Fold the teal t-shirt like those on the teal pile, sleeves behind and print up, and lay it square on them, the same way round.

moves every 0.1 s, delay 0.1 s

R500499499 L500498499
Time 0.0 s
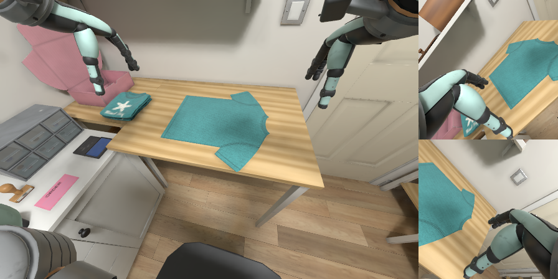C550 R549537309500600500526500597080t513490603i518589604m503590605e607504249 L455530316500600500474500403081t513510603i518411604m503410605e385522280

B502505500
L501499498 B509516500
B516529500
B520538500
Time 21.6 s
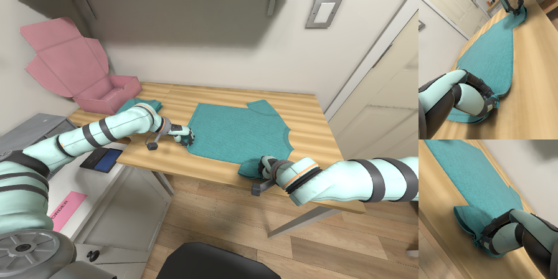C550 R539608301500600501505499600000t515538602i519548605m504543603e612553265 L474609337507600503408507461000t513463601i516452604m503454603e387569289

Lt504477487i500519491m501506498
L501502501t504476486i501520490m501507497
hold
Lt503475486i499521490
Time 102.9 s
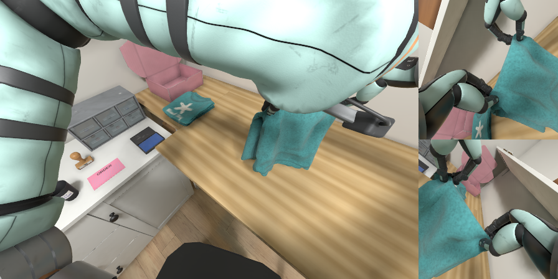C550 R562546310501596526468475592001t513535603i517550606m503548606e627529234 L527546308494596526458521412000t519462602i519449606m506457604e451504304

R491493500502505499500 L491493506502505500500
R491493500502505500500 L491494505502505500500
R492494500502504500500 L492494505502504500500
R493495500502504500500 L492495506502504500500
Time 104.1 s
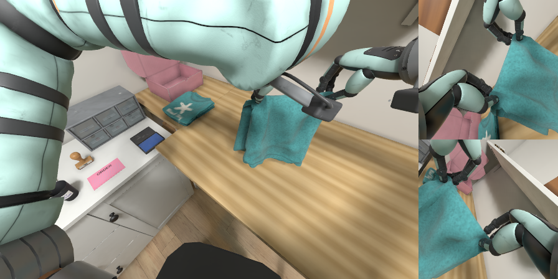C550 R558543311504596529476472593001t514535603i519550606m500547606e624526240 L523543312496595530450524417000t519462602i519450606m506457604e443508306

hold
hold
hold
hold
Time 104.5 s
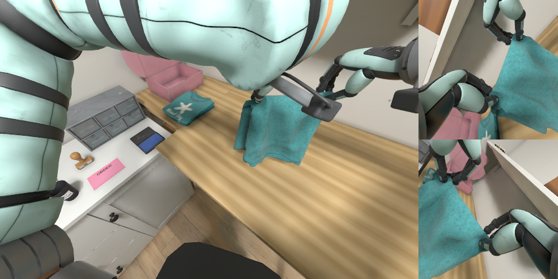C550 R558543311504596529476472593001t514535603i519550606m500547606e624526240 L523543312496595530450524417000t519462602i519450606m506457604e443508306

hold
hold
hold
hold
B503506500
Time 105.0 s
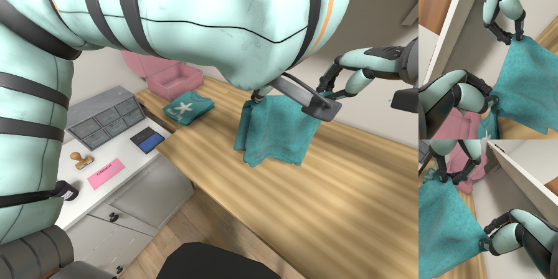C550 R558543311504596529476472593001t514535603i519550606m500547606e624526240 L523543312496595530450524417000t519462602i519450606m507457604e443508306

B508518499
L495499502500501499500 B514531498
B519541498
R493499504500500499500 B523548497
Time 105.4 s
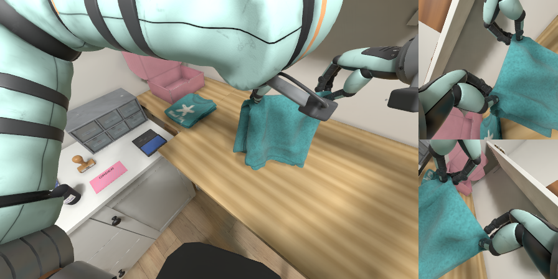C550 R557543312503596529476472593001t514535603i519550606m500547606e622526242 L522543313497595530450525417000t519462602i519450606m507457604e440509308

B524551497
L502498497 B523549497
B521543497
B517535498
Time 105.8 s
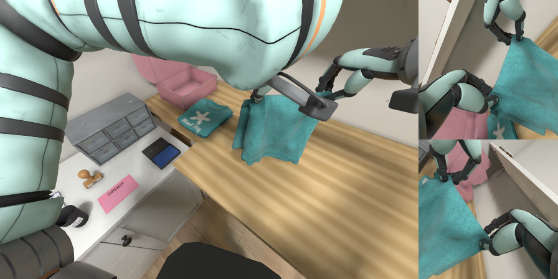C550 R558543311504596529476472593001t514535603i519550606m500547606e623526240 L523543312497595530450525417000t519462602i519449606m507457604e442508307

B511524499
B505511500
hold
hold
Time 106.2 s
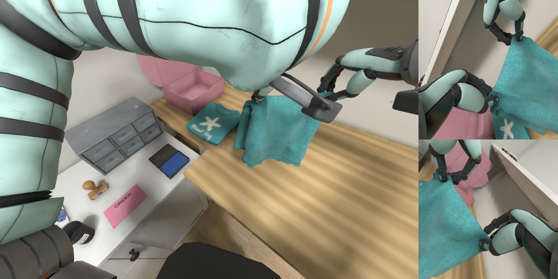C550 R559543311504595529476472593001t514535603i519550606m500547606e626526238 L524543312498595530450525417000t519462602i519449606m507457604e444507305

hold
hold
hold
hold
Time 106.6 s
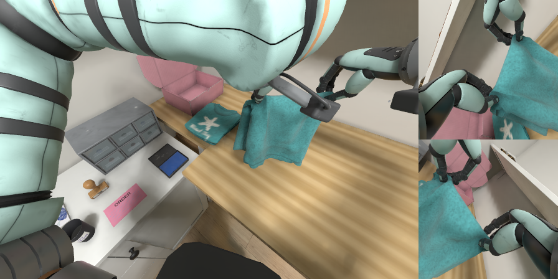C550 R558543311504595530476472593001t514535603i519550606m500547606e624526240 L523543312497595530450525417000t519462602i519449606m507457604e442508307

hold
hold
hold
hold
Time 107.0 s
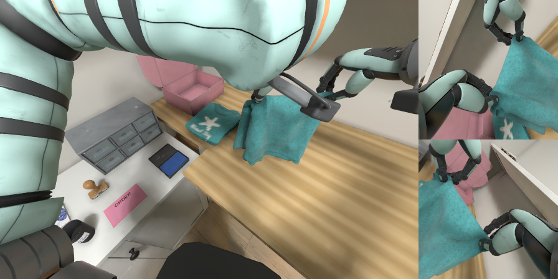C550 R558543311504595530476472593001t514535603i519550606m500547606e624526240 L523543312497595530450525417000t519462602i519449606m507457604e443508307

hold
hold
R497498500500501500500 L497498501500501500500
R495498501500502500500 L495498503500502500500
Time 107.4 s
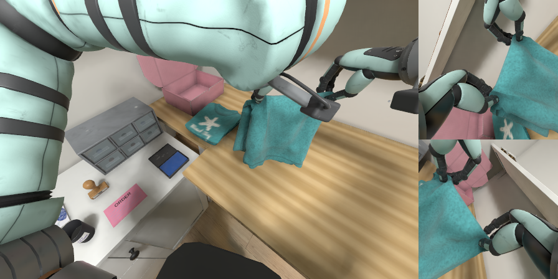C550 R558543311504595529477472593001t514535603i519550606m500547606e624526240 L523543312497595530449525417000t519462602i519449606m507457604e442508307

R493497503501502500500 L492498506501502500500
R491497504501503500500 L491498508501503500500
R490497505501504500500 L490497509501504500500
R489497505501504500500 L490497510500504500500
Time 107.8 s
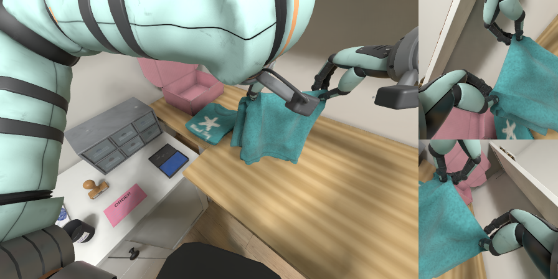C550 R555543313505595530481471594001t513535603i519550606m500547606e621525245 L520543316498595531446525420000t519462602i519449606m507457604e437512308

R488497506501504499500 L489497512501504500500
R488497507501505499500 L488497513501505499500
R487497508501506500500 L488497515501505499500
R486497509501506500500 L488497516501505500500
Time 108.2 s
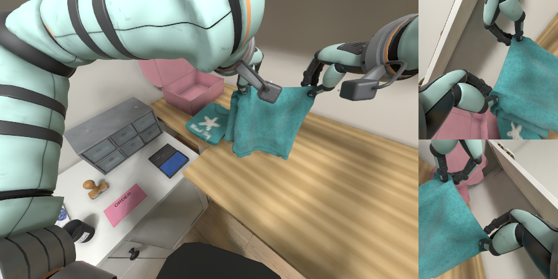C550 R550542317508595531488470595001t513535603i519549606m500547606e616522252 L515542323502595532440527425000t519462602i519450606m506458604e429518310

R487496510501505500500 L487497517501506500500
R487496511502506500500 L488496518502506500500
R486497511502506499500 L488496519502506500500
R486496512502506499500 L488497519501506499500
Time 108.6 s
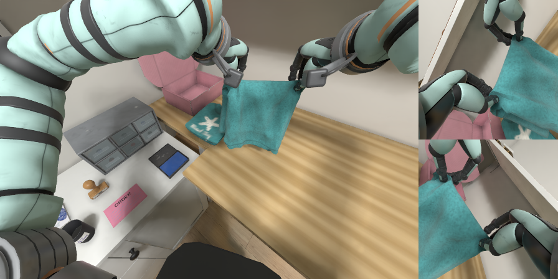C550 R545541322511594531496469595001t513535603i519549606m500547606e609519259 L511541330504594533434528430000t519462602i518450606m506458604e421525310

R487496513502506500500 L489497520501506499500
R487497513501506500500 L489497521502506500500
R488497514501506499500 L490497521502506500500
R488497514502506499500 L491497521502506499500
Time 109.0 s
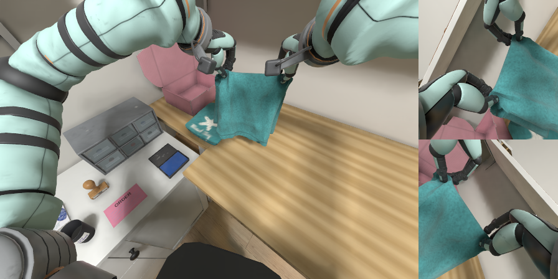C550 R539540329515594531506468594001t513535603i519549606m500547606e600516266 L506540341508593535427529438000t520462602i519449606m506458603e415531309

R489497514503506500500 L491497522502506499500
R490497515503506500500t505531482 L491497522502506499500
R490497515502505499500 L493497521502505499500
R491498515502505499500 L493498521502505499500
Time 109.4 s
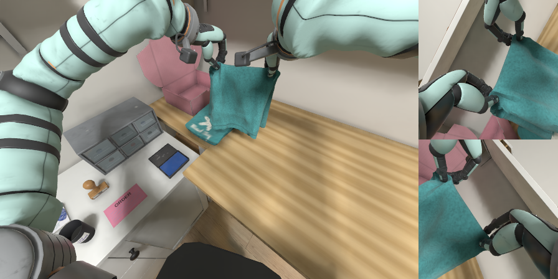C550 R534540336518593533513465593001t512535603i519549606m500547606e591515271 L503540350512593536423531445000t520462602i518449606m506458603e412535308

R492498515502505499500 L494498520502505499500
R492498515502504499500 L495498520502504499500
R494498515502504500500 L496498520502504499500
R495498516502504500500 L497499520502504499500
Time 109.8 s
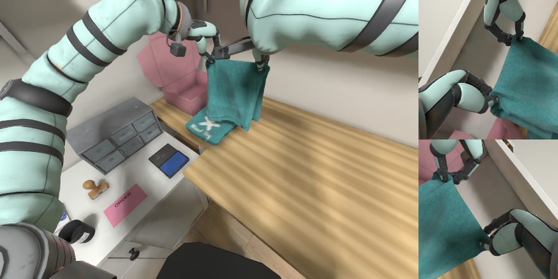C550 R530540343522592533519463591001t512535603i519549606m500547606e583515275 L500539360516592537419534451000t520462602i518449606m506459603e413539309

R496498517502504499500 L498499521502504499500
R498499517503504499500 L499498521502503500500
R499499517503503499500 L501498521502503499500m498507496
R500499518502503499500 L503498521502503499500
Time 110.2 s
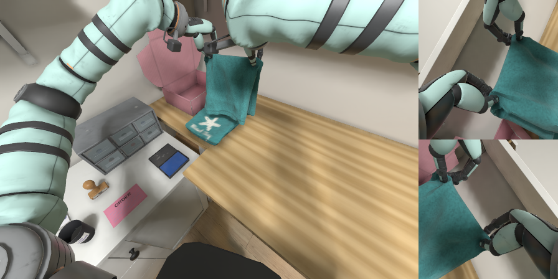C550 R528539353525591534525460588001t512535603i519549606m500547606e576517278 L499540372520590538417536458000t520461602i518449606m506459603e416542311

R502499518502503499500 L503498521502503499500
R503499518502502499500 L503498521502502499500
R503499517502502499500 L504498520502502499500i498527487
R504498516502502499500 L505498518502502499500
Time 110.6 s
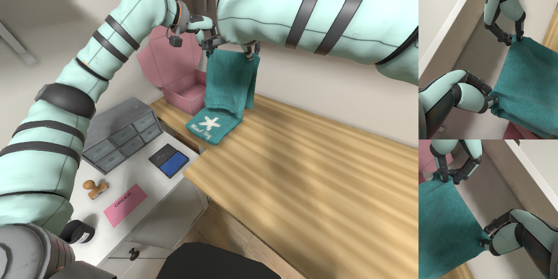C550 R529540361528590534527458587001t512535603i519549606m500547606e570519280 L500540380523590538416538462000t519461602i518449606m504464600e423543313

R504498516502502500500 L505498517502502499500i498527486
R505499515502502500500 L505498517502501500500
R505499514502501499500 L505498516502501500500
R505498513502501499500 L506498514502501499500
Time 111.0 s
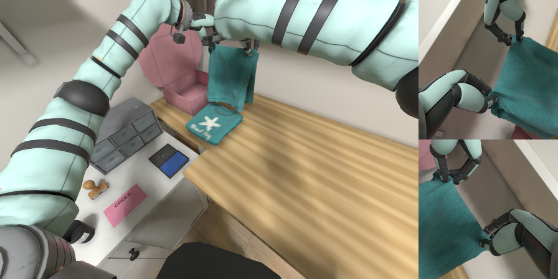C550 R530540368530589535530456585001t512535603i519549606m500548606e564522282 L502540389525589539415539465000t519461602i518449606m504464600e431542315

R505498512 L505498513502501499500
R505498511501501499500 L505498511
R505498509 L505498509
R504499507502500500500 L504498508501500499500
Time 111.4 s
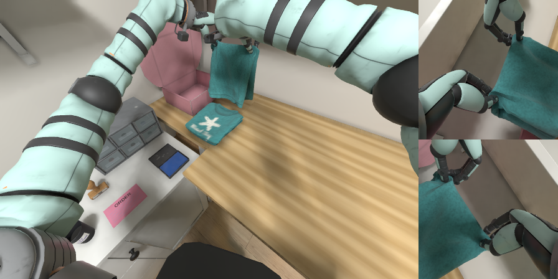C550 R532539375532588535531455584001t511535603i519549606m500548606e559523283 L505540396527588540415541467000t519461602i518449606m504464600e439541316

R504499505502500500500 L503498506
R503498503 L503498503501500500500
R502498500 L501498500
L500498498501500500500
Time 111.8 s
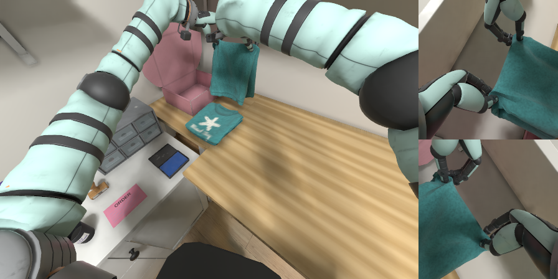C550 R533539377532587536531454583001t511535603i519549606m500548606e558524283 L506540399527587540415542468000t519461602i518449606m504464600e442540316

hold
hold
hold
hold
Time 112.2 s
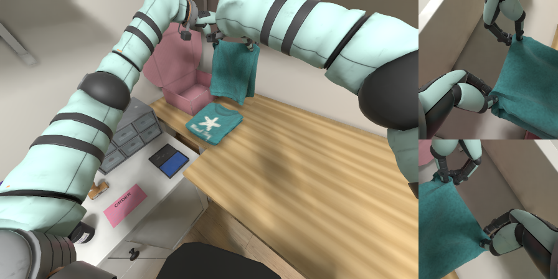C550 R533540378532587537531454583001t511535603i519549606m500548606e558524283 L506540399528587541415542468000t519461602i518449606m504464600e442540316

R502498497 L501498497
R503498497 L502497497
R503499497
hold
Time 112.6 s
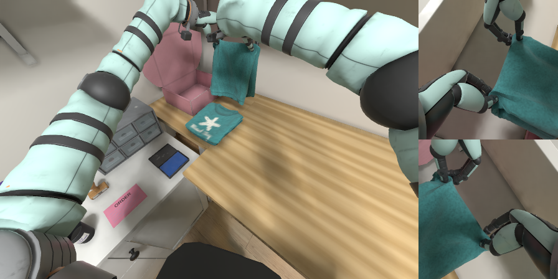C550 R533540377532587537531454583001t511535603i519549606m500548606e559524283 L506539399528587541415542468000t519461602i518449606m504464600e442540316

hold
hold
hold
hold
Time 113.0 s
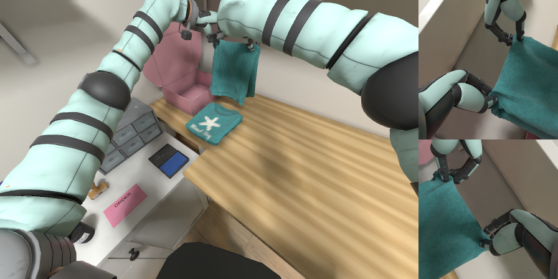C550 R533540377532587537531454583001t511535603i519549606m500548606e559524283 L506539399528587541415542468000t519461602i518449606m504464600e442540316

R501498497
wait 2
R502501499 L501501498
R502505500 L501505500
R503507501 L502507501
R503508501 L502508500
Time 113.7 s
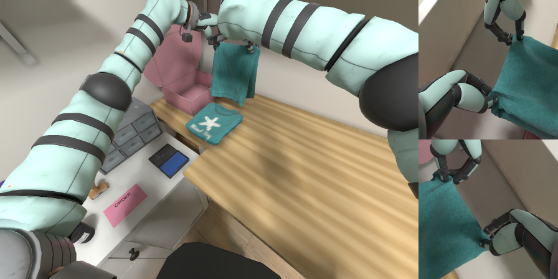C550 R534542378532587537531454583001t511535603i519549606m500548606e559525283 L506542400528587541415542468000t519461602i518449606m504464600e443541316

R503509500 L502508500
R502508499 L501508500
R502508499 L501508499
R501509499 L501508498
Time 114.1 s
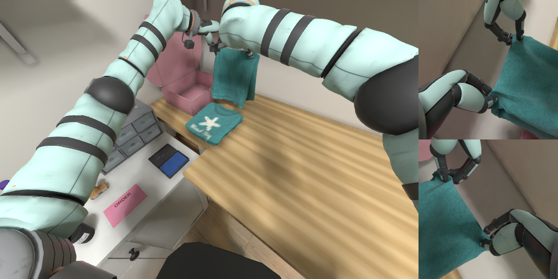C550 R534546379532587537531454583001t511535603i519549606m500548606e559527284 L507546401528587541415542468000t519461602i518449606m504464600e443543317

R501509498 L501508498
R501508498 L500508498
R501508498 L500508497
R501508497 L499508496
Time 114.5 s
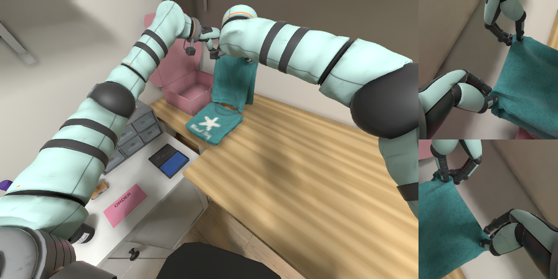C550 R534551379532587537531454583001t511535603i519549606m500548606e560530284 L507551401528587541415542468000t519461602i518449606m504464600e442547317

R500508495 L498508495
R498508493e502503500 L497507494
R496507491e501501500 L496507492
R495504491 L495505491
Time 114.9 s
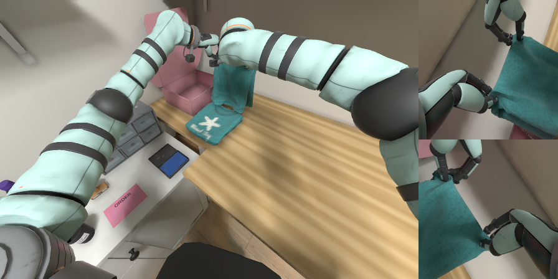C550 R533556377532587537531453583001t511535603i519549606m500548606e562531285 L505556399527587541415542468000t519461602i518449606m504464600e437551316

R495502491 L494503491
R495502490500500500500 L494501490
R495501489 L494500489
R495500489 L494500489500500500500
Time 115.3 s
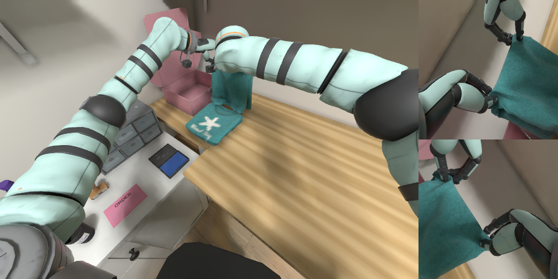C550 R530557374532587537531453583001t511535603i519549606m500548606e563531285 L502557395527587541415542468000t519461602i518449606m504464600e431553315

R494501489 L493501489
R494501489 L493501490
R494502489 L494501490
R495502490 L494502490
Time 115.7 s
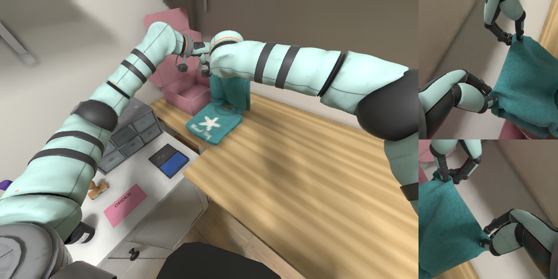C550 R527558370532587537531453583001t511535603i519549606m500548606e563531285 L499558391527587541415542468000t519461602i518449606m504464600e425556314

R495502490 L494503490
R494503490 L494503490
R495503490 L495502490
R495503491 L495502491
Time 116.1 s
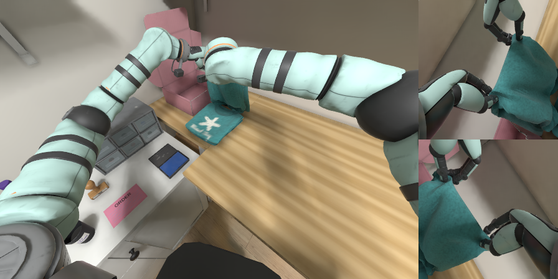C550 R524560367532587537531453583001t511535603i519549606m500548606e564532285 L497560388527587541415542468000t519461602i518449606m504464600e420557312

R496503491 L495503492
R496503491 L495503492
R497502493 L497501494
L499499496
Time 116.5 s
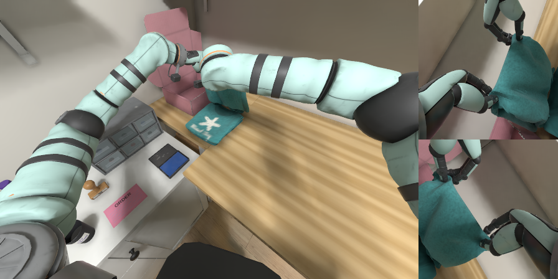C550 R522562364532587537531453583001t511535603i519549606m500548606e563532285 L495562385527587541415542468000t519461602i518449606m504464600e417559311

hold
hold
hold
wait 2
R499499496 L498498496
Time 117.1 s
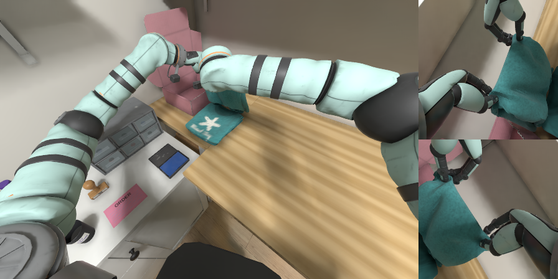C550 R522562364532587537531454583001t511535603i519549606m500548606e563532285 L495562385527587541415542468000t519461602i518449606m504464600e416559311

R497499493 L496499493
R495500491 L495500492
R495500490e497498500 L495500491
R495501490 L495501491
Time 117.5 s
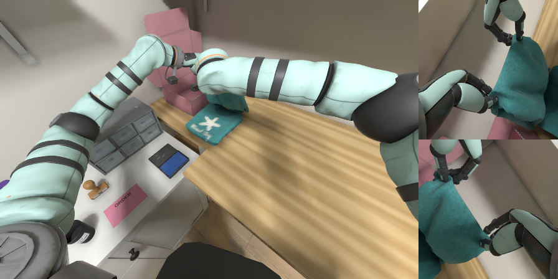C550 R520563361532587537531453583001t511535603i519549606m500548606e563532285 L492563382527587541415542468000t519461602i518449606m504464600e413559309

R495501491 L494502491
R494502490 L494502491
R494502490 L494502490
R494503490 L494502490
